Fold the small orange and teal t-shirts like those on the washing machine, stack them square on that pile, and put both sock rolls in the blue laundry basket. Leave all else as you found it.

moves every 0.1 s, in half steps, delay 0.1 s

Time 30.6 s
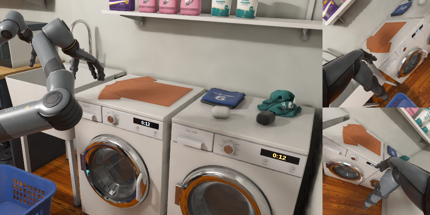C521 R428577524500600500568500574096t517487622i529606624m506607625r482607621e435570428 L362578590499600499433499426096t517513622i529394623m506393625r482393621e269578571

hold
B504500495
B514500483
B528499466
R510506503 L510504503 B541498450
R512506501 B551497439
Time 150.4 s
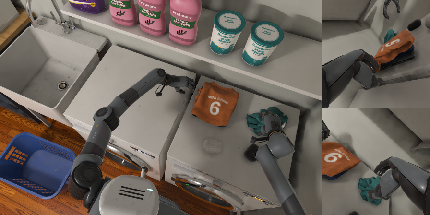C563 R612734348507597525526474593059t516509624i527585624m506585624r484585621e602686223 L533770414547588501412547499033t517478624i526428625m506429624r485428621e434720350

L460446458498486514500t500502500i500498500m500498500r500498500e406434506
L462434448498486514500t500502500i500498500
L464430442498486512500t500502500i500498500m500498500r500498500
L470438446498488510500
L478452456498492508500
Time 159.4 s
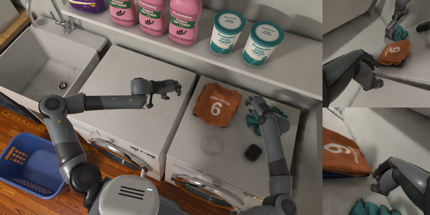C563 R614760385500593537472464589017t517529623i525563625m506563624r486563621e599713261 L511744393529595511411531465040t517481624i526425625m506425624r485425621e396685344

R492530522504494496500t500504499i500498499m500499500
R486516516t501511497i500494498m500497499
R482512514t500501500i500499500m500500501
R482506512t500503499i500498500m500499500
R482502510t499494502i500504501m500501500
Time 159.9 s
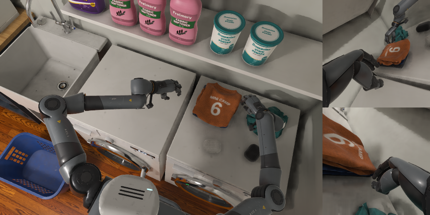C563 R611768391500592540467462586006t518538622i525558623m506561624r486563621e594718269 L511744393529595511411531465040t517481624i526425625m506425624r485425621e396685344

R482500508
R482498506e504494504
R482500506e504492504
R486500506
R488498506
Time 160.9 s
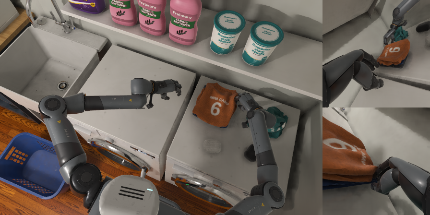C563 R604768394500592540467462586013t516532623i525562624m506562624r486563621e593717271 L511744393529595511411531465040t517481624i526425625m506425624r485425621e396685344

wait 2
R510498494
R520496488
R528492482
R530486478t500498500i500501500m500501500r500501500
R524484476496502502500
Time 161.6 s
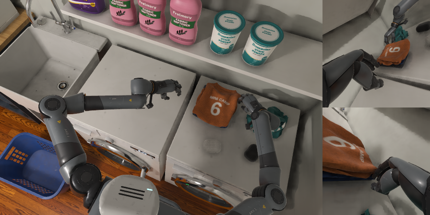C563 R610767391500592540467462587014t516532624i525562624m506563624r486563621e595717268 L511744393529595511411531465040t517481624i526425625m506425624r485425621e396685344

R516482476494506502500t500497500i500503500m500503500r500502500
R514476476492512504500t500497500i500503500r500503500
R510472472490514504500t500497500i500503500m500503500
R506466470490516504500t500496500i500504500m500504500r500504500
R502460466490516504500
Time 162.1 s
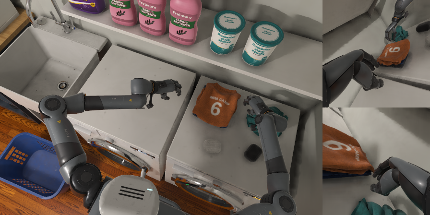C563 R613761384500594534476467591022t516528624i525566624m506566624r486566621e599712262 L511744393529595511411531465040t517481624i526425625m506425624r485425621e396685344

R498456462490516506500t500495500i500505500m500505500r500505500
R494452458490516506500t500497500i500503500m500502500r500503500e516456456
R490448456490516506500t500495500i500505500m500505500r500505500e514452456
R488446456488514506500t501497500i500502500m500502500r500502500
R488454464490512504500t501496500i500504500m500504500r500504500
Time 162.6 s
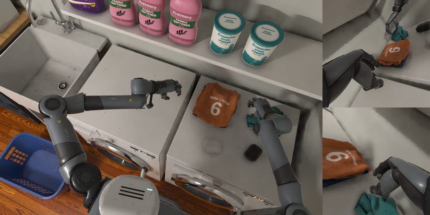C563 R612748373500597525492475597033t516522624i526572624m506572624r485572621e603700251 L511744393529595511411531465040t517481624i526425625m506425624r485425621e396685344

R490462472494510504500
R494480484t500498500
hold
R500500502498500500500
hold
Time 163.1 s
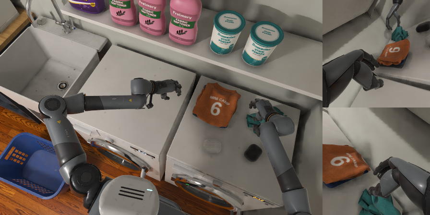C563 R610742368500598521498479598039t517519623i526575624m506575624r485575621e604695245 L511744393529595511411531465040t517481624i526425625m506425624r485425621e396685344

hold
R508518500496502500500t500499500i500501500m500501500
R516540502492506500500t500498500i500502500m500502500r500502500
R524560506488510500500
R528568510484512500500t500497500i500502500m500502500r500502500
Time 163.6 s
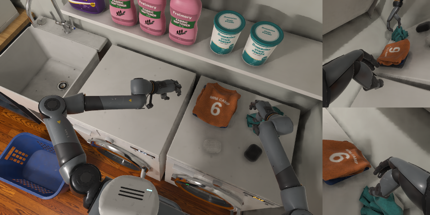C563 R612747368500599516501484599042t517518623i526576624m506576624r485576621e604697247 L511744392529595511411531465040t517481624i526425625m506425624r485425621e396685344

R524566508484512500500
R516562506486512500500r500501500
R510556502490508500500
R506550500494502500500
R506546500e496512514
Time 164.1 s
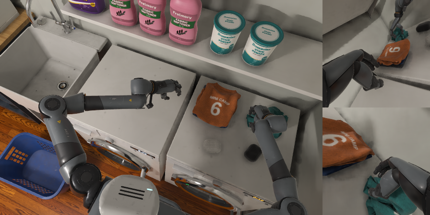C563 R617766370500600503510497599046t517516623i526578624m506578624r485578621e602705256 L511744393529595511411531465040t517481624i526425625m506425624r485425621e396685344

R504544502498500500500
R504536502496500500500
R502532500496500500500
R500524500
R500516500498500500500
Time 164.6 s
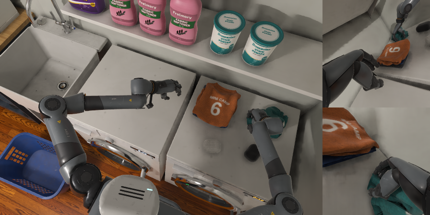C563 R618775370500600501510499599046t517516623i526578624m506578624r485578621e600708259 L511744393529595511411531465040t517481624i526425625m506425624r485425621e396685344

R500508500
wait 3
Rr500501500
R500502498
hold
R500502500
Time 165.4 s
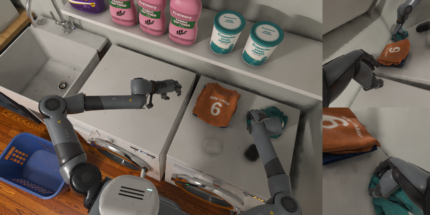C563 R618777370500600500510500599046t517516623i526578624m506578624r485578621e600708260 L511744393529595511411531465040t517481624i526425625m506425624r485425621e396685344

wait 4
R500504500
R500508500
R500510500
R500510500
hold
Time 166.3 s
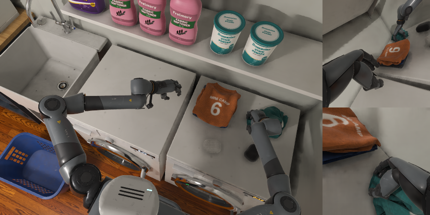C563 R618778370500600501510499599046t517515623i526578624m506577624r485578620e600709260 L511744392529595511411531465040t517481624i526425625m506425624r485425621e396685344

Rm500501501r500501501
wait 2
Rr500502501
Rt500501500m500499500r500500501
Rt500505500i500498500r500495500
R500506500t501513498i500494499m500496499
Rt502524495i499487498m500493498r500495500
Rt503531490i499482496m500489497r500495500
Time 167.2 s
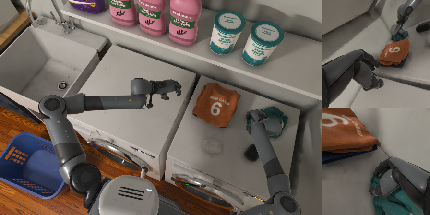C563 R618777370500600501510499599034t517524623i526574624m506575624r485574621e600709260 L511744393529595511411531465040t517481624i526425625m506425624r485425621e396685344

Rt502522493i499486497m500491498r500495500
Rt501511497i499491499m500493500r501493500
Rt499497503i500499501r501493500
Rt499494504m500497501r501493500
Rt499492504i500501501r501494500
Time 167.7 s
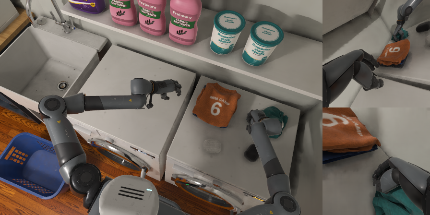C563 R618778370500600501510499600000t519546618i525559622m506564623r486566621e600709260 L511744393529595511411531465040t517481624i526425625m506425624r485425621e396685344

Rt499493503r501494500
Rt499495502i500501501m500499501
Rt500502500i500498500m500498500
Rt500505499i500497500m500498500r500498500
Rt501514495i499492498m500495499r500498500
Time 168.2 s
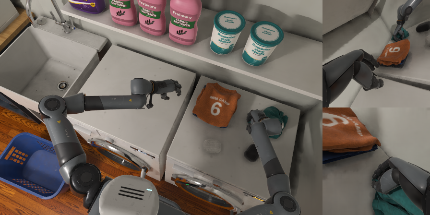C563 R618778370500600500510500600004t518539621i525559623m506561623r486560621e600709260 L511744393529595511411531465040t517481624i526425625m506425624r485425621e396685344

Rt502517493i499490497m500494498r500498500
Rt503521490i499487495m500492498r500497500
Rt503519490i499487495m500492497
Rt503520489i499486494m500491497r500497500
Rt504521488i499485493m500490496r500497500
hold
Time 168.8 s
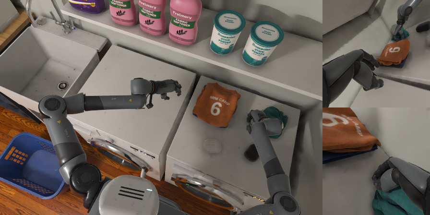C563 R618778370500600500510500600000t517547619i524555623m506558623r487556621e600709260 L511744393529595511411531465040t517481624i526425625m506425624r485425621e396685344

Ri499484493m500490496r500498500
Rt504521488r500498500
Rt504522488m500489496
hold
Ri499484493
R500502498r500498500 L498500500
R500496498502500500500m500489495 L492496498500502498500
R498486496504500500500t504523487i499483492 L486494496500504498500
R498474494508500500500 L478490494502506496500
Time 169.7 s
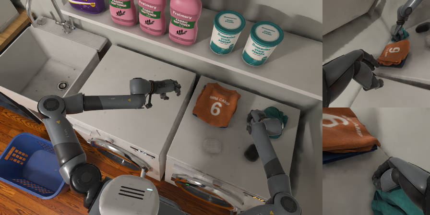C563 R618777370500600501510499600000t517547619i524554623m506558624r487553621e600709260 L510744392530595511411532466040t517481624i526425625m506425624r485425621e395685343

R498462494510500498500 L470486492502506496500
R498458492510500498500 L466486492502506496500
R496454492510500500500 L466488492502506496500
R496452492510500500500 L466488494502506496500
R496450490512500500500 L466488492502506496500
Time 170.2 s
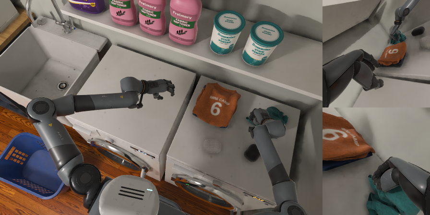C563 R617765368501599511510489599000t517548619i524554623m506558624r487552621e603704251 L501740390535593511411536473040t517481624i526425625m506425624r485425621e387679337

R494448486514500500500 L464486492500506494500
R490444482514500500500 L462488490500506494500
R486440476514500498500 L462488490502506494500
R482436472516500498500e504460446 L460488490502504494500
R480434468516500500500e500456446 L458488492500504494500
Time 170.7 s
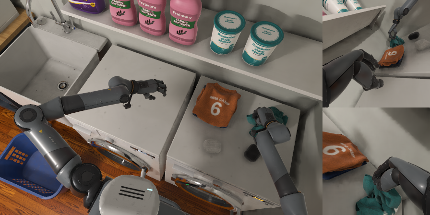C563 R615751364503597523510477597000t517548619i524554623m506558624r487552621e605699242 L492737388540591511412542477040t517481624i526425625m506425624r485425621e381680331

R480430466516500500500e498462446 L458486492500506494500e476500472
R478430464514500500500 L460486492502506492500e478490472
R478428466514500500500 L460486492502504492500
R478430468514500500500 L462490492500504494500
R480428472516500498500 L464486494500506494500
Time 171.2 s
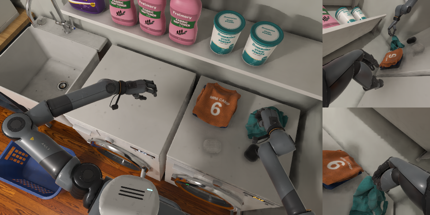C563 R609729354504592539510461592000t517548619i524554623m506558624r487552621e603686224 L480733386548587510415549482040t517481624i526425625m506425624r485425621e373678322

R484434476516498498500 L468488494502506494500
R486440480514498500500 L474488496502504496500e488500480
R488446482512500500500 L478490496500502496500e488510484
R490454486512500500500 L480492496498504496500e488520488
R490458488512498500500m500488495 L482492496500504496500e488520488
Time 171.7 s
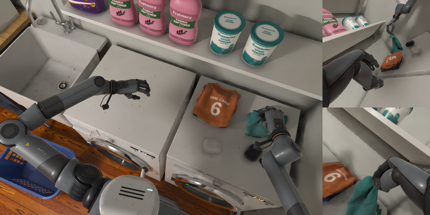C563 R605713349505586551509449586000t517548619i524554623m506558624r487552621e598676215 L473730384552585509416553485040t517481624i526425625m506425624r485425621e370679317

R490458488510498500500 L484492496e488518486
R490444484512498498500 L480490496500502496500e486520484
R486428480518498498500 L474486494500504494500e484526482
R482422478518498500500 L470484494500504494500e486522482
R480420478518498500500r500499500 L470484494502504494500e486522482
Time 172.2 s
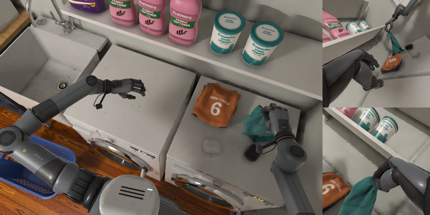C563 R602698346505579561507439579000t517548619i524554623m506557625r487552621e594671210 L468727384556583508418556487040t517481624i526425625m506425624r485425621e367684313

R482422480518498500500 L474484494502506494500e486530484
R484418482518498498500 L474484496500506494500e486538484
R486428484516498498500 L476484498500504494500e488542488
R488440488514498500500 L480488498500502496500e490532486
R492462494 L490494498
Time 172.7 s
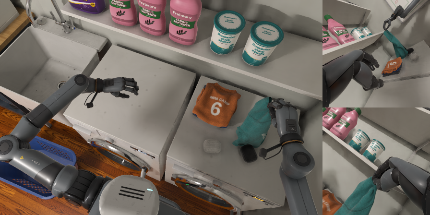C563 R597678341505569572505427569000t517548619i524554623m506557625r487551621e590671202 L460722383561579507421561491040t517481624i526425625m506425624r485425621e363692308

R498486498 L498498498
R502498500502500500500
hold
hold
L500500500500500498500
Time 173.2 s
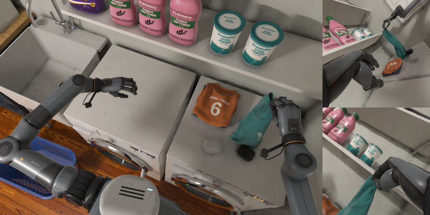C563 R597674341505567574505425567000t517548619i524554623m506557625r487551621e590672201 L460722382561579507421561491040t517481624i526425625m506425624r485425621e363694307

hold
hold
hold
R500500500
hold
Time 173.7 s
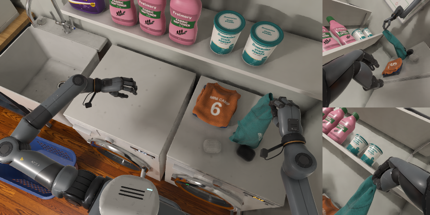C563 R597674341505567574505426567000t517548619i524554623m506557625r487551621e590672201 L460722382561579507422562491040t517481624i526425625m506425624r485425621e363695307

hold
hold
hold
hold
hold
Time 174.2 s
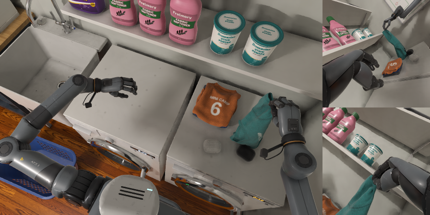C563 R597674341505567574505426567000t517548619i524554623m506557625r487551621e590672201 L460722382561579507422562491040t517481624i526425625m506425624r485425621e363695307

hold
hold
hold
hold
hold
hold
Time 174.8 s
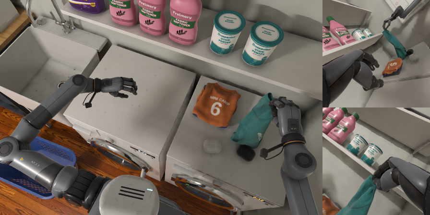C563 R597674341505567574505426567000t517548619i524554623m506557625r487551621e590672201 L460722382561579507422562491040t517481624i526425625m506425624r485425621e363695307

hold
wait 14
Re502508498
hold
R498490498e502508498 L496498500
R498472496502500498500e498498498 L490496500e498512496
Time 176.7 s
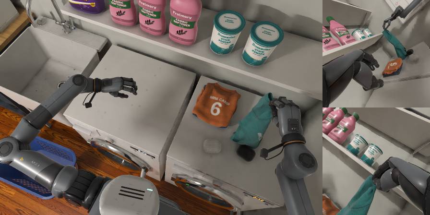C563 R597674341505567574505425566000t517548619i524554623m506557625r487551621e590673201 L460722382561579507422562491040t517481624i526425625m506425624r485425621e363695307

R496452494506498498500e496494498 L484494502500500498500e496524492
R496434494508500500500e490480496 L480490502502498496500e494526490
R494422492508500500500e486472496 L476490502502498496500e494526488
R494424492508498500500e486474498 L474490502500498496500e496526488
R492420492510498498500e488478498 L476490502500498496500e496526488
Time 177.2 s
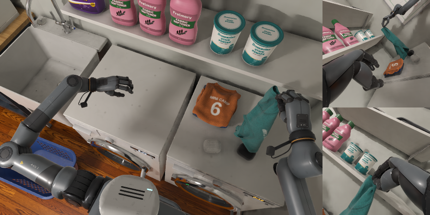C563 R596658339504562578504422562000t517548619i524554623m506557625r487551621e588669200 L455720383563577508424564491040t517481624i526425625m506425624r485425621e361700305

R492422492510500498500e490480500 L476492502e496526492
R490420492510498500500e494486502 L476492502500498496500e498526490
R488422492510498500500 L476492502e500526492
R490422492510498500500 L476494502500498498500e500524492
R492420490510498500500 L476492504500498496500e500526490
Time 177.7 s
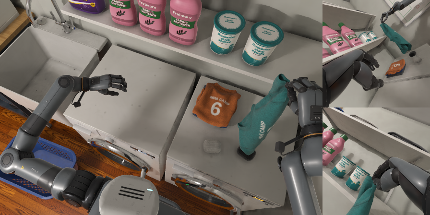C563 R593637338503555584502416555000t517548619i524554623m506557625r487551621e586665201 L448718384566575509426566489040t517481624i526425625m506425624r485425621e361707302

R490416492510498500500 L476492502e500524490
R486412492508498500500 L474492500502498498500e500522488
R484410492508496500500 L474494502502498498500e500522488
R482410492508496500500 L474496502500498498500e502522492
R480420494510496500500 L474494502500498498500e502520492
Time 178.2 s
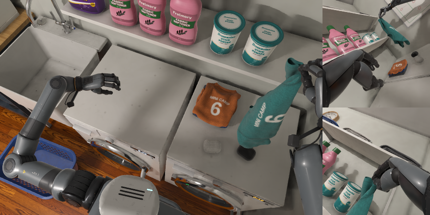C563 R589613336500548588501412548000t517548619i524554623m506557625r487551621e593667210 L441716384567573511428568489040t517481624i526425625m506425624r485425621e361714299

R480432496510496498500 L476496502500498498500e504522494
R476446498508496498500 L476494500500498498500e504524492
R472462502506494500500 L478494500500498498500e504522494
R462474510504492500500 L478494500500498498500e504516496
R450478516502490500500 L480494500500498498500e502508496
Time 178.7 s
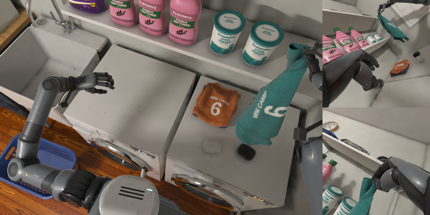C563 R582598336496542590498409542000t517548619i524554623m506557625r487551621e598669224 L435714385569572513429570487040t517481624i526425625m506425624r485425621e362720297

R436482522500488500500 L480496502
R426484526500488500500 L480496502500498498500
R420484530500488500500 L482494500
R414486532500490500500 L482496500
R414490532502490500500 L482496500500498498500
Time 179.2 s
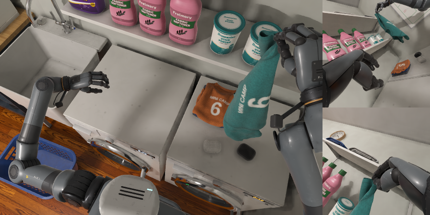C563 R563594343487543589493410542000t517548619i524554623m506557625r487551621e599667239 L430713385569571514431571486040t517481624i526425625m506425624r485425621e362722296

R416492534502488500500 L482496500
R422494532500488500500 L484498500500498498500
R426496530500490500500 L484498502
R432498528502490500500e482488544 L484500502
R436500528502490500500e482488540 L484498500502500498500
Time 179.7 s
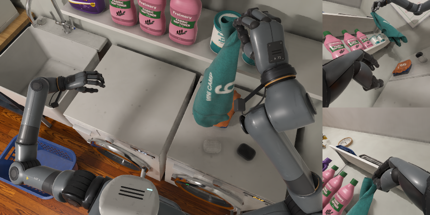C563 R541592352478542588489409541000t517548619i524554623m506557625r487551621e595664256 L425712385570570515432572485040t517481624i526425625m506425624r485425621e362723295

R438502528500492500500e480490540 L486498498
R436504528500492500500 L486500500500498498500
R438506526500492500500 L484502502e498498496
R440506526502492502500 L484500500e498496494
R440506526502492500500 L486498500500498498500e498498496
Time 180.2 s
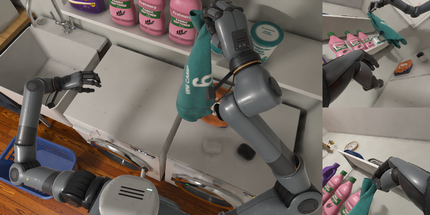C563 R522593360470542586486409540000t517548619i524554623m506557625r487551621e589661270 L420712385571568516433573485040t517481624i526425625m506425624r485425621e362723294

R442508526500492500500 L486500500
R440512524500492500500 L486500500
R440514526500492500500 L486500500
R442514526500492500500 L488500500502498498500
R446516524502492500500 L488500500
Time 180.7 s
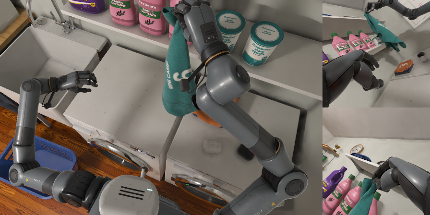C563 R506597368464543583483410539000t517548619i524554623m506557625r487551621e581661280 L417712386572567518435574484040t517481624i526425625m506425624r485425621e362724293

R452516520502492500500 L488500500
R462514516500494500500 L492500500
R478508510500496502500 L496500500
R492502502
R500500498
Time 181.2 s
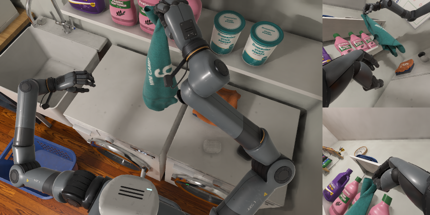C563 R497600372460542581482409538000t517548619i524554623m506557625r487551621e577662285 L415712386572567518435574484040t517481624i526425625m506425624r485425621e362724293

hold
hold
hold
hold
hold
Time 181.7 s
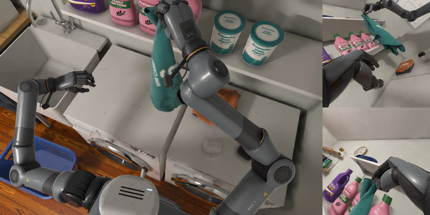C563 R497600371460542581482409538000t517548619i524554623m506557625r487551621e577662286 L415712386572567518435574484040t517481624i526425625m506425624r485425621e362724293

hold
hold
hold
hold
hold
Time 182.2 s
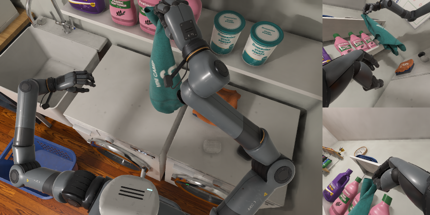C563 R497600371460542581482409538000t517548619i524554623m506557625r487551621e577662286 L415712386572567518435574484040t517481624i526425625m506425624r485425621e362724293

hold
hold
hold
hold
hold
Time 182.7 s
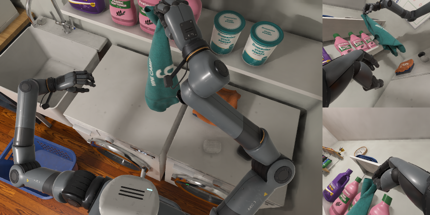C563 R497600371460542581482409538000t517548619i524554623m506557625r487551621e577662286 L415712386572567518435574484040t517481624i526425625m506425624r485425621e362724293

hold
hold
hold
hold
hold
